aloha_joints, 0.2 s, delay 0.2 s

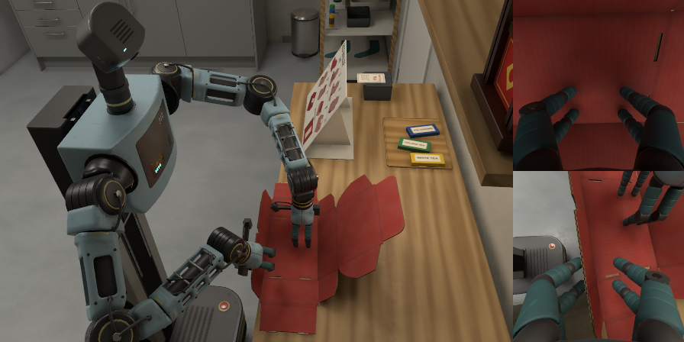R joints 21 56 -53 129 50 -60 63, 370 -98 59, 24 46 -86, 97 -11 21, 38, tips 19 -27 131, 19 28 131, -19 28 131, -19 -24 130. L joints 76 17 -104 79 80 -70 -24, 476 46 17, 0 0 -100, -1 100 0, 58, tips 18 37 131, 19 -38 131, -19 -37 131, -19 37 131. Torso joints 751. Base. Camera 549 -808 1033, -17 73 -66, 98 16 -8
[1.330, 0.305, -1.820, 1.381, 1.390, -1.217, -0.421, 0.52, 0.018, 0.037, 0.131, 0.019, -0.038, 0.131, -0.019, -0.037, 0.131, -0.019, 0.037, 0.131, 0.359, 0.975, -0.922, 2.248, 0.870, -1.045, 1.101, 0.34, 0.019, -0.027, 0.131, 0.019, 0.028, 0.131, -0.019, 0.028, 0.131, -0.019, -0.024, 0.130, 0.751, 0.000, 0.000, 0.000]

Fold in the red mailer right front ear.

[1.318, 0.313, -1.829, 1.383, 1.378, -1.199, -0.422, 0.53, 0.019, 0.040, 0.131, 0.019, -0.036, 0.131, -0.019, -0.037, 0.131, -0.019, 0.038, 0.130, 0.262, 1.197, -0.856, 2.066, 1.561, -0.764, 0.488, 0.36, 0.019, -0.028, 0.131, 0.019, 0.028, 0.131, -0.019, 0.029, 0.131, -0.019, -0.028, 0.131, 0.750, 0.000, 0.000, 0.000]
